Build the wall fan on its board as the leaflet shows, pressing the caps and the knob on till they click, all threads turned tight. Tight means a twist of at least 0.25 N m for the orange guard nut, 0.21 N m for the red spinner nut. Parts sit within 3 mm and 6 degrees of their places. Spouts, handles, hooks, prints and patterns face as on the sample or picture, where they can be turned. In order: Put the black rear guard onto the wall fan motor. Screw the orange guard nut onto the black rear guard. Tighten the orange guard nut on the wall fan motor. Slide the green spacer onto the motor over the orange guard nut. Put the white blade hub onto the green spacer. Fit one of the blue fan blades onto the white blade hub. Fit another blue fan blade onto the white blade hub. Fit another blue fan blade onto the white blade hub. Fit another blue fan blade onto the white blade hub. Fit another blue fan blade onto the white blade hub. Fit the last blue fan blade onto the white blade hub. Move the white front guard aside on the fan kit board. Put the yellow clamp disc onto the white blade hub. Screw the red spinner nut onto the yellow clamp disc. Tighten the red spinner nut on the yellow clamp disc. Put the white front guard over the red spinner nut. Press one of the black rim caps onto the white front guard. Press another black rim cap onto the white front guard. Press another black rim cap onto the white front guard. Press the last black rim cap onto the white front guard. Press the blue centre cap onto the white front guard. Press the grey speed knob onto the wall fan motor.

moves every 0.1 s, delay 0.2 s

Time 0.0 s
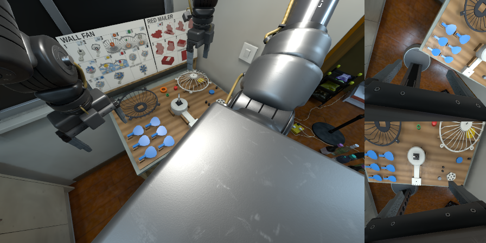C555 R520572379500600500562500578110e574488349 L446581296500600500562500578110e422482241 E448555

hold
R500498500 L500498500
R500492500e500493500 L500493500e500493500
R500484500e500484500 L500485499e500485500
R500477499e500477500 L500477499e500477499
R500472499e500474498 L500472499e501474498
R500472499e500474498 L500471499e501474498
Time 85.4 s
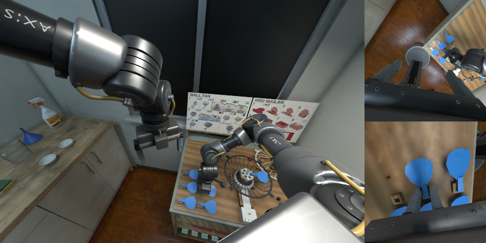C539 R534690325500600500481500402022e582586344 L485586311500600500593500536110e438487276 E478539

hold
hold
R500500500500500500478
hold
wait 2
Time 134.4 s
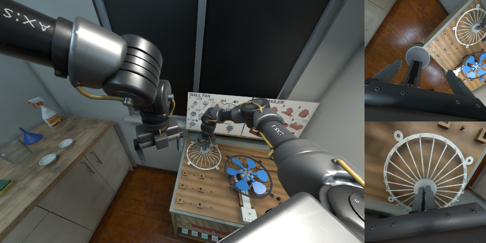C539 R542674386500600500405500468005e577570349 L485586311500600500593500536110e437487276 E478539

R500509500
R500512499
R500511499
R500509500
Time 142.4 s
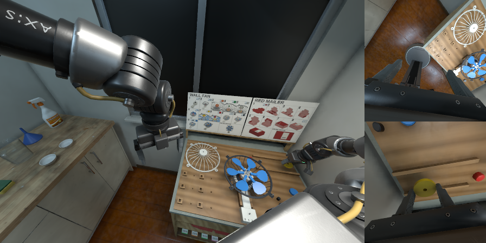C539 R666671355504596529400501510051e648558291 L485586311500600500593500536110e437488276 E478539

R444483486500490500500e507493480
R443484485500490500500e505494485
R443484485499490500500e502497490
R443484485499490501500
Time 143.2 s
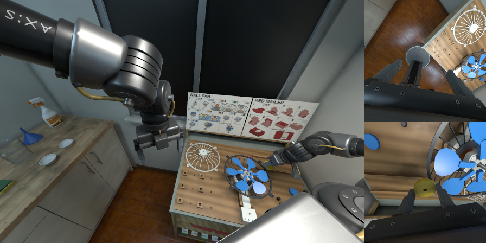C539 R622657344496596529401500483051e652554281 L485586311500600500593500536110e437487276 E478539

R445491485499492500500
R453495487500493500500
R465501491500495500500
R480504495500497501500
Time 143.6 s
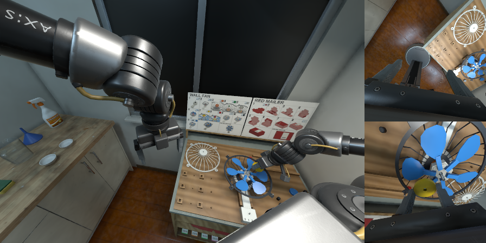C539 R601653339492596528404500472051e649556288 L485586311500600500593500536110e437487276 E478539

hold
hold
R500500499
hold
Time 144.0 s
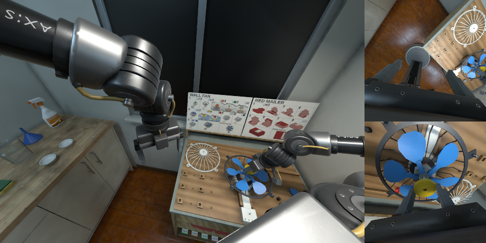C539 R594654337490596528405500468051e648557291 L485586311500600500593500536110e438487276 E478539

R499501500
R500505501
R500510501500500499500
R501512500
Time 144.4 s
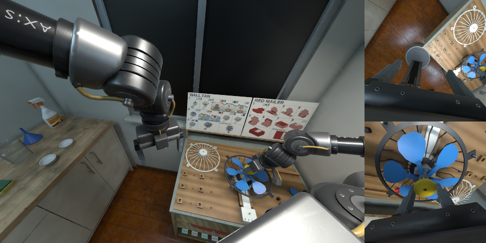C539 R594654337490596528405500468051e648557292 L485586311500600500593500536110e437487276 E478539

R500511500
R500510500
R499510500
R500510500
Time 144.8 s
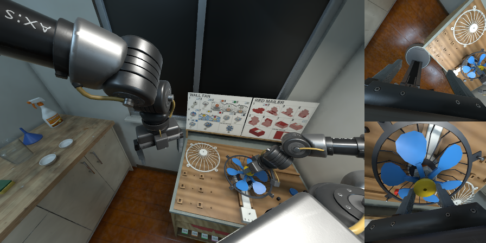C539 R594658337491596528405500468051e647558294 L485586311500600500593500536110e437487276 E478539

R500510499
hold
hold
R500501500
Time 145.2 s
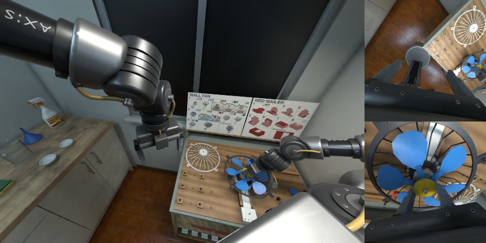C539 R594662337491596528405500468051e647559295 L485586311500600500593500536110e437487276 E478539

hold
hold
R500501500500500500511
hold
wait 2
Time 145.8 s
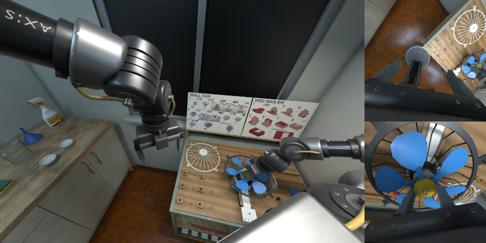C539 R594662337491596528405500468055e647559295 L485586311500600500593500536110e438487276 E478539

hold
hold
R500495500
R500487500
R504480508499500500500
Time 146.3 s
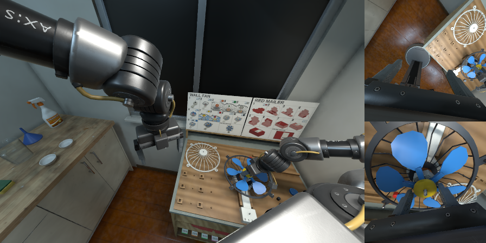C539 R594663337491596528405500468062e647559295 L485586311500600500593500536110e437487276 E478539

R512477520497499499500
R521482533495498498500
R528491541494498498500
R531499546493498498500
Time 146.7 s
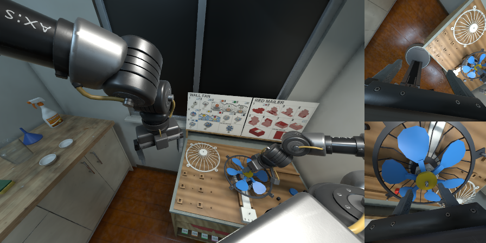C539 R597655342491596526405500467062e647557294 L485586311500600500593500536110e437487277 E478539

R532504548493498497500
R532507547493497497500
R532508545493497496500e478508537
R533513541493497496500e474508538
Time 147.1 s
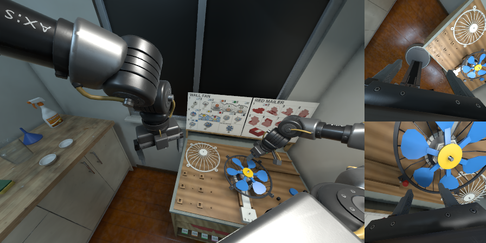C539 R609655359493598516407500465062e642560303 L485586311500600500593500536110e437487276 E478539

R534519537494497496500e471510538
R530531527494497496500
R520543516495498496500
R511547506495498497500
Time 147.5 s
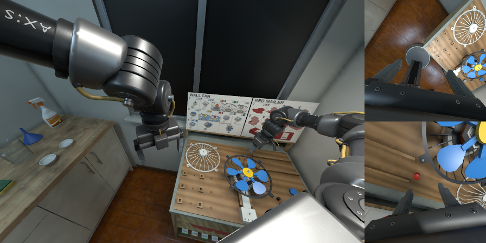C539 R622661374496600507408499461062e632564318 L485586311500600500593500536110e438487276 E478539

R505541500496498497500
R502528499
hold
hold
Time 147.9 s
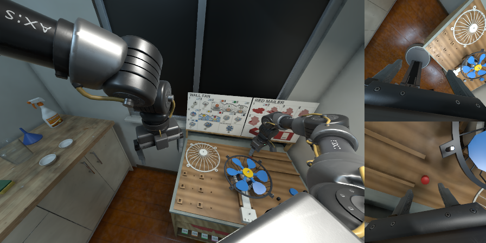C539 R626677377499600500409499458062e622574326 L485586311500600500593500536110e437487276 E478539

hold
hold
R499510501500501500480
R498520501500502500500
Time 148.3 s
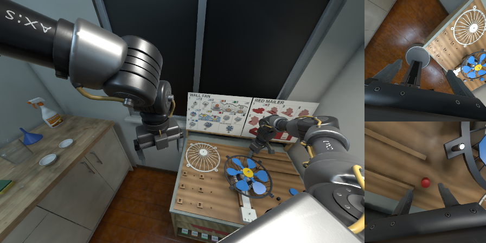C539 R626679377500600500409500458062e622574326 L485586311500600500593500536110e437488276 E478539

R498529501
R499529501
R500525500
R500518499
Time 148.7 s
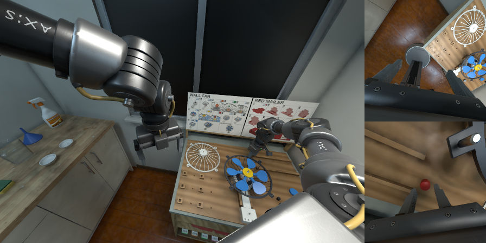C539 R626687377500600500408500460042e616581328 L485586311500600500593500536110e437488276 E478539

R500509499
hold
hold
R499500500500501500460
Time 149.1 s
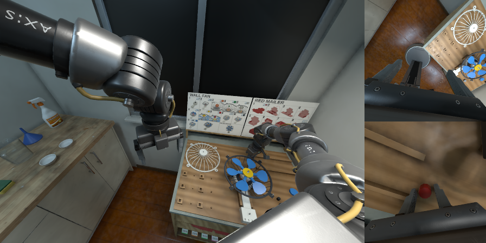C539 R626693377500600500408500460042e613585329 L485586311500600500593500536110e437487276 E478539

R499500501500501500460
R500500500500500500461
hold
R500498500
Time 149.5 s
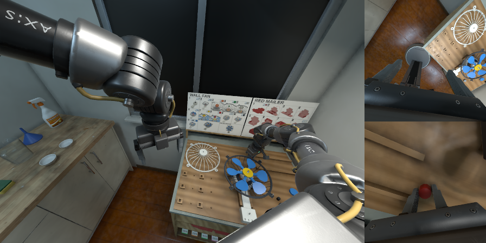C539 R626693377500600500408500461028e613585329 L485586311500600500593500536110e437488276 E478539

R500491500
R500482500500498500500
R499470499500491500500
R498460498500483500500
